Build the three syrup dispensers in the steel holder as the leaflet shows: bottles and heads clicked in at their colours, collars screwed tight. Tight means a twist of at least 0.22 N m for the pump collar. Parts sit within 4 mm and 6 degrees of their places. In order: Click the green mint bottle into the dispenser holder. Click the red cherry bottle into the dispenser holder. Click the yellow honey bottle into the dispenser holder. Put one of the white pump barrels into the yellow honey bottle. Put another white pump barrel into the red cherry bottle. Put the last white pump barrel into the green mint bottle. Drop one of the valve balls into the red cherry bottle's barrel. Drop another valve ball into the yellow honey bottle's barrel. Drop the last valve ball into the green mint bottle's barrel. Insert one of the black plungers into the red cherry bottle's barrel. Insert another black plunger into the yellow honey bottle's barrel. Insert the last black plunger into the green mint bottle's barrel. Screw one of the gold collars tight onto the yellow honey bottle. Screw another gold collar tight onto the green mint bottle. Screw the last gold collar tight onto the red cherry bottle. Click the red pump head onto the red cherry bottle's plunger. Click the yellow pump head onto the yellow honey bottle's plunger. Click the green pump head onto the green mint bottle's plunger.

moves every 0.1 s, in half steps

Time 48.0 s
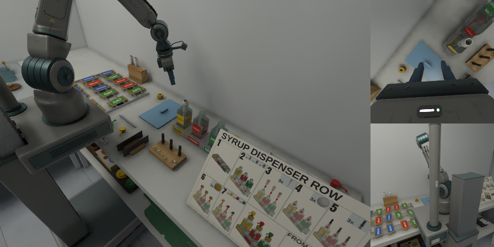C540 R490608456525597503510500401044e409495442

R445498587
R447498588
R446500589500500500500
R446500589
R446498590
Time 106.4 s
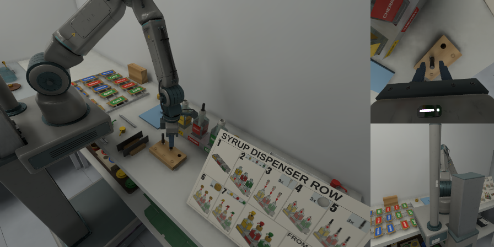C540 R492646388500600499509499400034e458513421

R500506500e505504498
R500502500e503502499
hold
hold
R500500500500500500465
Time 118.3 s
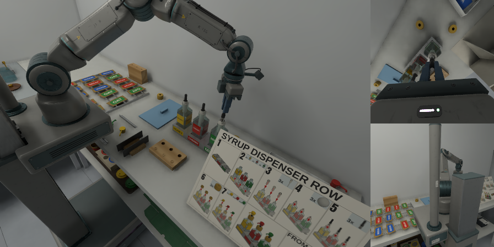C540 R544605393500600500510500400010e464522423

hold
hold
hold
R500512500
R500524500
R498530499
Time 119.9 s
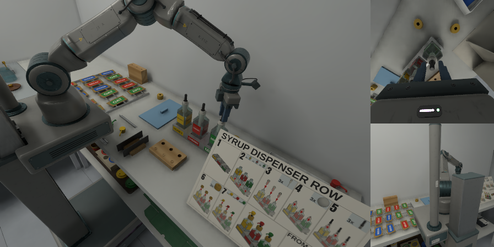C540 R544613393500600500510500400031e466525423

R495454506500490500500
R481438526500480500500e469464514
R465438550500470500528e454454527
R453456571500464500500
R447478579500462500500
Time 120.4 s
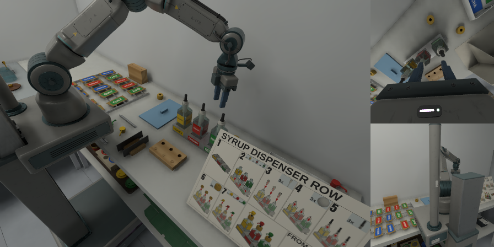C540 R537600403500600500530500405059e457515427

R443498582500462500500
R442508583500462500500
R445514582500462500500e451476532
R445520582500464500500
R445524582500464500500
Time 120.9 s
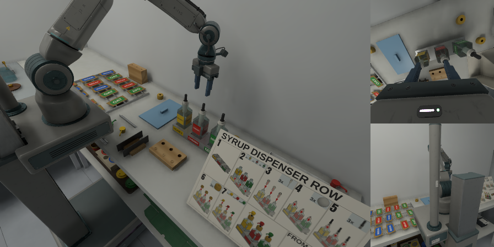C540 R522602425501600500562500421059e443507435

R444524580500462500500
R444526580500462500500
R446530581500464500500
R446532581500464500500e472500526
R447532579500462500500e474502527
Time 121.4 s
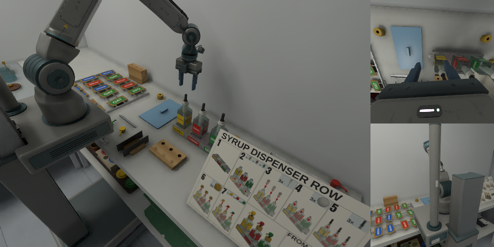C540 R507610447501600500585499447059e433504441

R444534580499462502500e476504526
R446534581502462501500e477506525
R447534579502464501500e479508525
R447534579500464500500
R446536581500462500500
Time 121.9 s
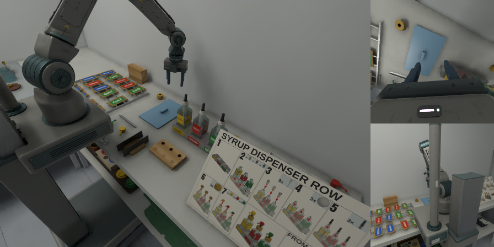C540 R492619468500600500598500480059e427505448

R444538580500462500500
R445540578500462500500
R448542577502464501500
R450548576502464501500
R452554572500464500500e487536540
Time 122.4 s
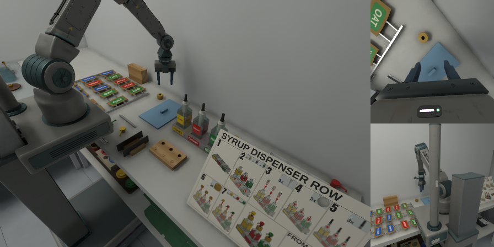C540 R478630489500600501599500515059e423511456

R456558563500466500500e491540542
R463560553500470500500
R477554533503476499500
R488544516503484499500
R496524505500492500500
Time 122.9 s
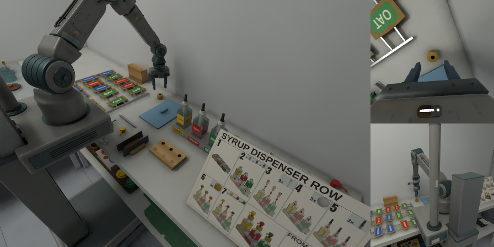C540 R470645501500600501592499539059e423521465

hold
hold
hold
hold
R504524502
R504546502
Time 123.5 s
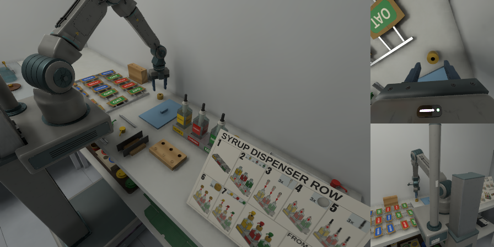C540 R470648502500600501592499540059e424523466

R504556502
R501548503
R500538500
R501528498
R500516500
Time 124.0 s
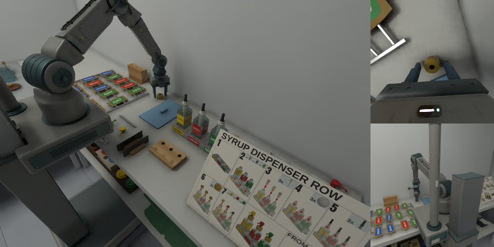C540 R470660502500600500592500540059e428531469

R499508502
hold
hold
R501500498502500501460
R501500498502500501460
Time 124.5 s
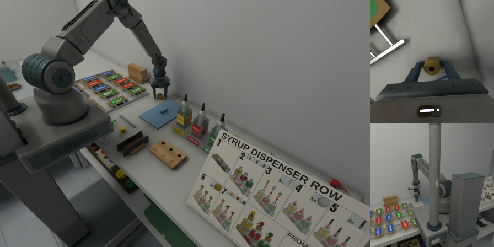C540 R470661502500600501592500540057e429532469

R500500500500500500460
R500498500500500500490
R500500500500500500490
R500500500500500500490
hold
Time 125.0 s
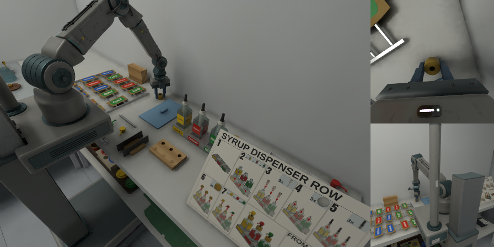C540 R470661502500600501592500540039e429532469

hold
hold
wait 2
R502478496500496500500
R504452491500492500500e486466487
R511430477500484500500
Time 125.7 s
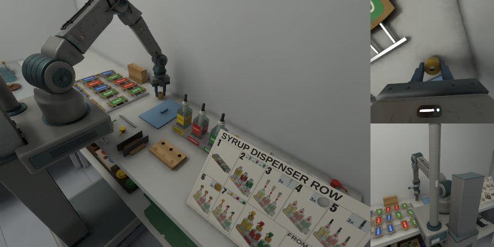C540 R471656501500600501591499542039e428528468

R517422459500478500500
R528420442500474500500
R534424434500472500500
R534432430500470500500
R535436426498470499500
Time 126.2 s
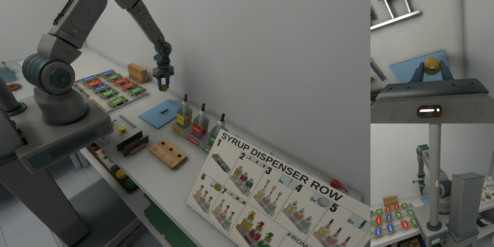C540 R478636486500600502578499563039e430511452

R539438423498470499500
R540442421500470500500
R538444421499470502500e506464441
R538446421500470500500
R539448419500470500500
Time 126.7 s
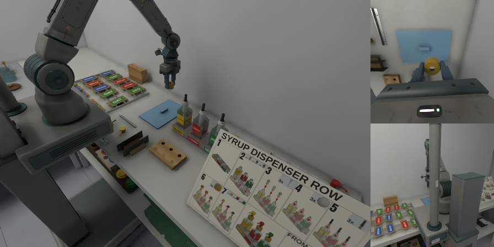C540 R488620465500600501557499582039e432500435

R541448418500470500500
R542446418500470500500
R539446419498470499500
R539448419498470499500
R540450421500470500500
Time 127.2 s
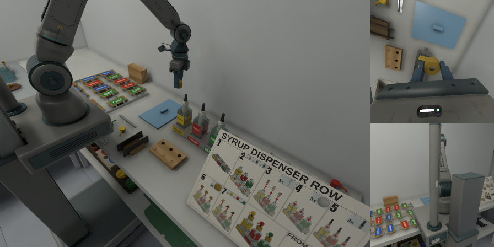C540 R499606443501600501532499595039e433493419

R538458425500472500500
R533468431500476500500
R524488449500482500500e509502486
R516506468500488500500e511506496
R509510486
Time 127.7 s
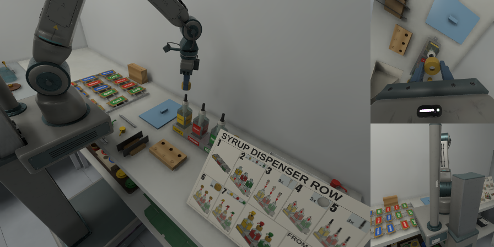C540 R507600427500600501512499599039e435492412

R502504496498498499500
hold
hold
R502516501
R502534501
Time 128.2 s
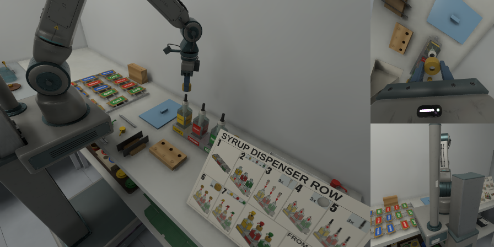C540 R507602427501600500511500599039e436493413

R502546501
R500548500
R500540500e525514494
R500532500e523512489
R501528498e520510492
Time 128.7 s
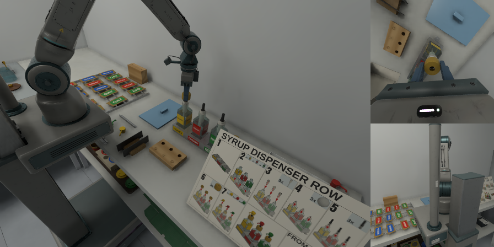C540 R507613427501600500511500599039e442497413

R498528499e518510495
R499524502e516510494
R500518500
R500516500502500501500
R500514500
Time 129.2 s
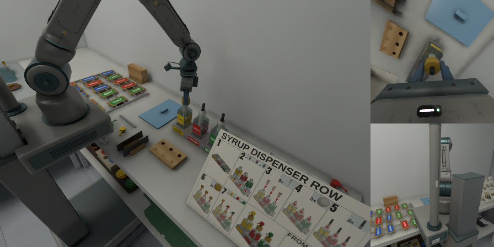C540 R507618427501600501511499599039e446499411

hold
R500514500
hold
hold
R500512500500546500500
R500512500500592500500
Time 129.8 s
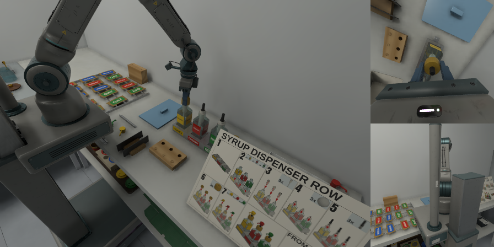C540 R507619427500600501533499594039e446499412

R500510500500610500500
R499506502498610499500
R501500498498610499500
R501500498500610500500e490506540
R501500498500610500500
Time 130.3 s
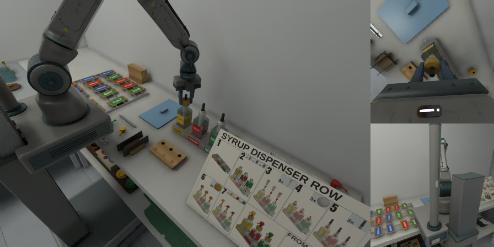C540 R507620427500600501598499521039e444500421

R500500500497610501500
R500500500497610501500
R500500500500610500500
R498500499500610500500e489514541
R498500499499610502500
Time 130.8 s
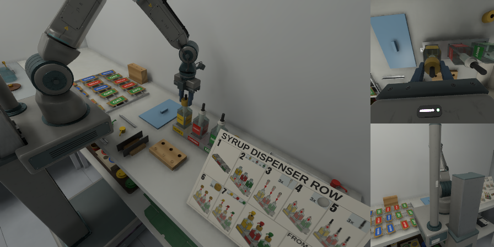C540 R507620427501600501569500427039e441503431

R499500502499610502500
R499500502499610502500
R499500502499610502500
R499500502499610502500e490524544
R498500499499610502500
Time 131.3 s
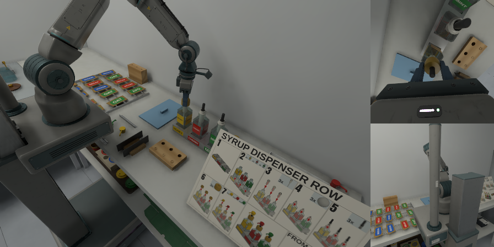C540 R507620427501600500474500404039e438508442

R498500499502610501500
R500500500502610501500e494528541
R499500502499610502500
R498500504499610502500
R499500502500610500500
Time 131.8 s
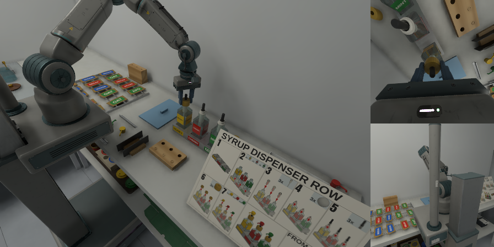C540 R507620427500600500404500472039e436516453

R500500500502610501500e494534535
R500500500502610501500
R500500500500612500500
R500500500500612500500
R500500500500610500500e497538530
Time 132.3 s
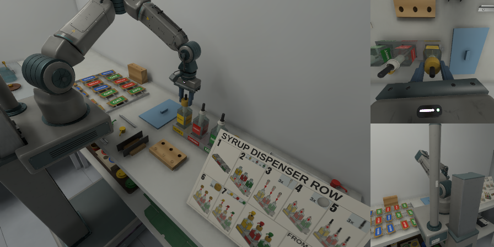C540 R507620427500600500427500568039e435525462

R502500501500610500500
R500500500500610500500
R501500498500610500500e499534521
R501500498500610500500
R502500501500604500500
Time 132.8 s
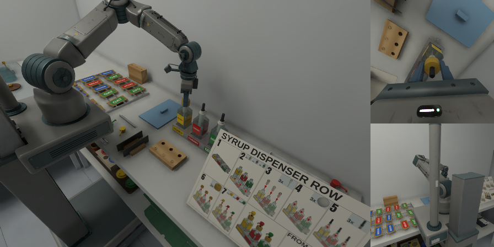C540 R507621427499600500519500598039e434535468

R500500500500566500500
hold
hold
hold
R500500500501500498515
hold
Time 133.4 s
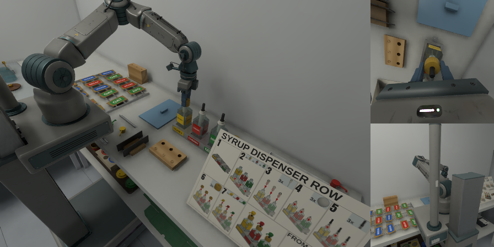C540 R507621427500600501538499593044e434536469

R500500500500500500500
hold
R500500500500476500500e500500500
R500500500500432500500
R500500500500398500500
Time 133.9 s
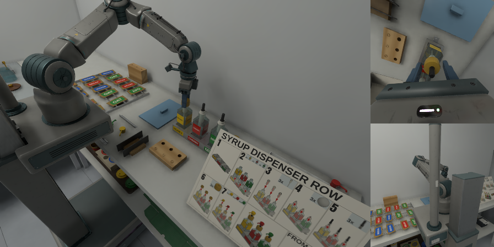C540 R507621427500600500516500599054e434535468

R501498498500388500500e502468481
R501500498500388500500
R500500500500388500500
R500500500503388499500e501466474
R500498500503388499500
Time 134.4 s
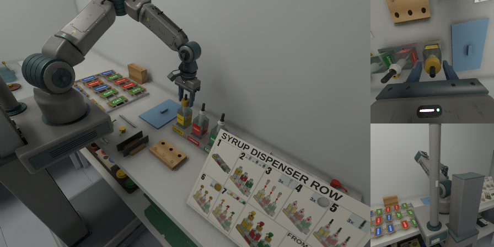C540 R507621427500600500423500564054e435526462

R500500500500386500500
R500498500500386500500
R500500500500388500500e506468469
R500500500500388500500
R500500500500388500500
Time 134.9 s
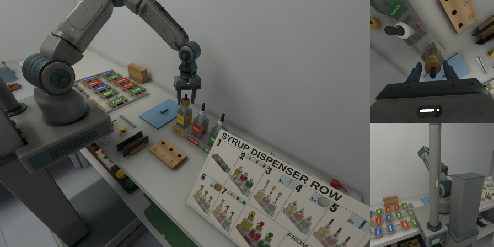C540 R507621427500600500406500465054e436517453

R500498500500388500500e507470463
R500498500500388500500
R500500500500388500500
R500500500503388499500e508474460
R500500500502386501500
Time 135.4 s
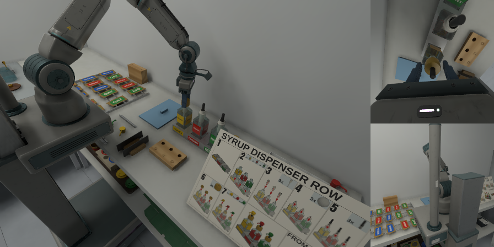C540 R507620427501600501483501401054e439509443

R500500500500386500500
R500500500500388500500
R498500499500388500500
R500498500501388498500e508484464
R500500500501388498500
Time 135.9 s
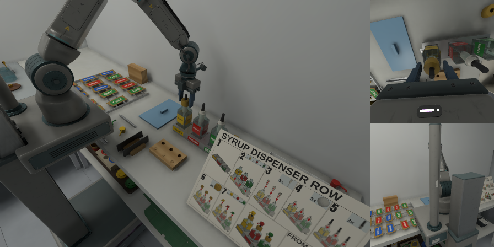C540 R507620427501600501577500437054e441504432

R500500500500388500500
R500500500500388500500
R500498500500388500500
R498500499500388500500e507494466
R500500500500388500500
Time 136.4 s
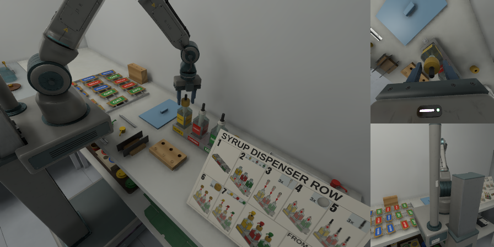C540 R507620427500600501594500535054e444501421

R500500500500388500500
R500498500501388498500
R500500500502388501500
R500500500502388501500
R500500500500412500500e514498458
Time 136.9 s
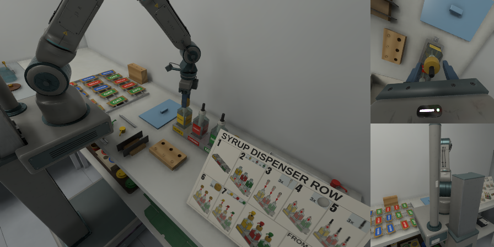C540 R507620427500600501516499599054e447500411

R498500499500458500500
R500500500500490500478
hold
R500500500
hold
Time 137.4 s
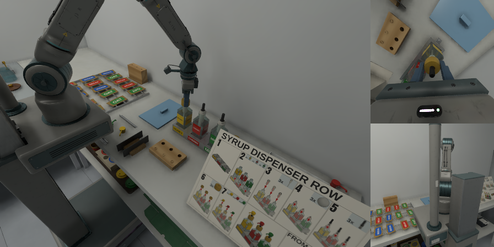C540 R507620427500600500497500600039e448500408

R500500500500526500500
R500502500500570500490
R500502500500602500500
R500504500500612500500
R500504500500612500500
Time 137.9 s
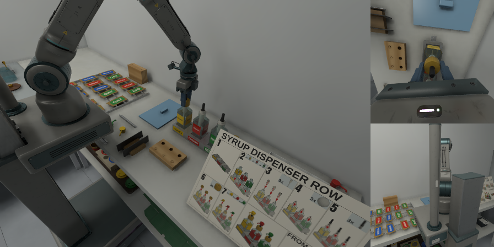C540 R507620427500600501558499581039e447500413

R501504503500612500500
R501504503500612500500
R501504503500612500500e490508544
R502504501500612500500
R502504501500614500500
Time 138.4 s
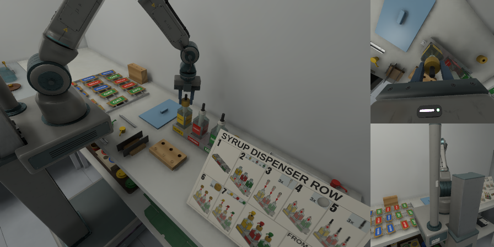C540 R507620427501600501600500491039e444501423

R502504501500614500500
R502504501500612500500
R502504501500612500500
R502504501500612500500e490518544
R502504501500614500500
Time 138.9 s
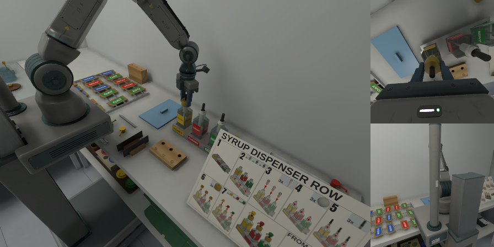C540 R507621427500600501542500409039e441504433

R502504501500614500500
R502504501500612500500
R502504501500612500500e492524545
R502504501500612500500
R502504501500612500500
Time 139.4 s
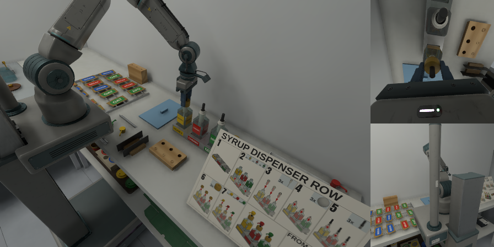C540 R507621427500600500442500418039e439510444

R500504500500614500500
R500504500500614500500e492534545
R500504500498612499500
R502504501498612499500
R500504500500614500500
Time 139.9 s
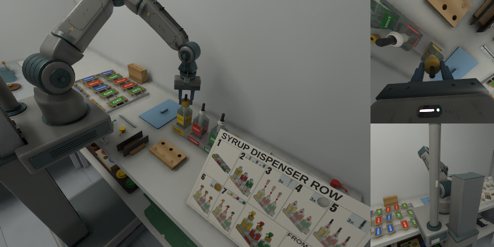C540 R507621427500600500400500509039e436518455

R501504498500614500500e494538535
R500504500500612500500
R500504500500612500500
R500504500500614500500e496538531
R500504500500614500500
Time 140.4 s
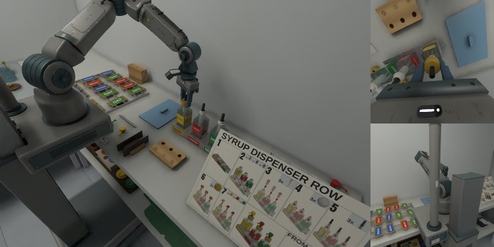C540 R507621427500600501458499591039e435528463

R500504500500612500500
R500504500500612500500e498538523
R500504500500588500500
R500502500500544500500
hold
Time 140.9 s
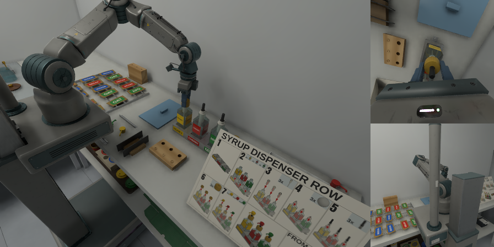C540 R507621427500600500537500593039e434535468

hold
R500502500500504500515
hold
R500502500
hold
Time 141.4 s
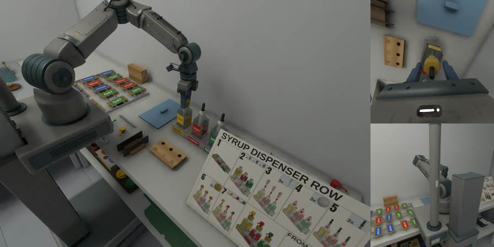C540 R507622427500600501538500592054e434535468

hold
hold
R500500500500462500500
R500500500500426500500
R500498500500412500500e501476485
R500498500500416500500
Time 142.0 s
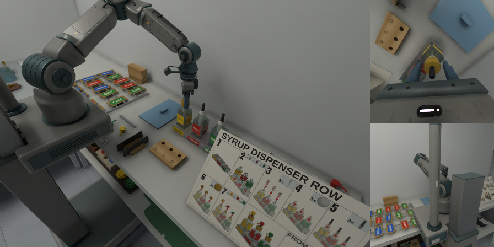C540 R507622427500600500488500599054e435531466

R500500500500448500500
R500500500500482500478
hold
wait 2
R500500500500506500500
R500500500500530500490
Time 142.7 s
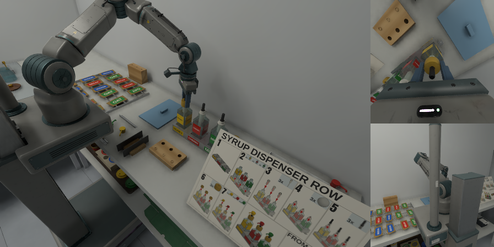C540 R507622427500600500474500596039e435529464

R500502500500560500500
R500502500500578500500e498528519
R498502499500576500490
R500502500500550500490
R500502500500520500490
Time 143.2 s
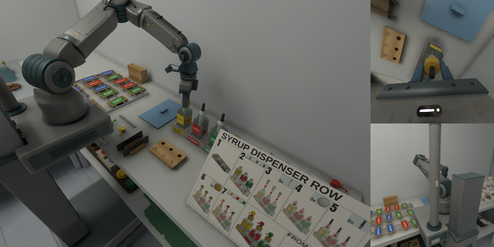C540 R507622427500600500525500597039e435534467

hold
hold
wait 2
R497502501500506500516
hold
hold
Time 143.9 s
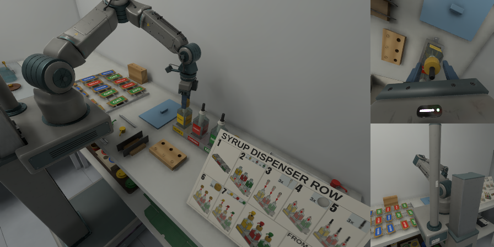C540 R507622427500600500528500596054e434534468

hold
hold
hold
R497476501500496500500
R491454505500492500500
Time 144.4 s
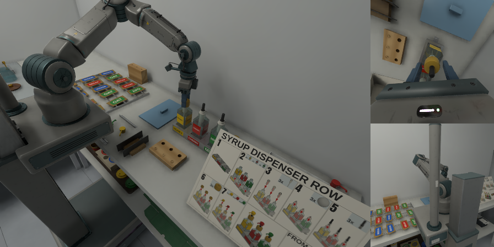C540 R507619427500600500527500596054e434533467

R467442518500486500500
R442444534500480500500e426458511
R420456546500474500500e408460516
R411470551500472500500e401462512
R409484552500472500500e398468509
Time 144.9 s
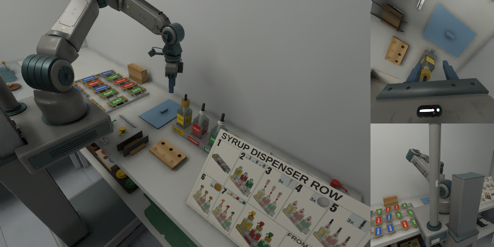C540 R488607438500600501506499600054e414522469

R407492551499472502500e398474504
R406496553499472502500e399478498
R406500553502472501500e397482493
R407502551500474500500
R409504552499474502500
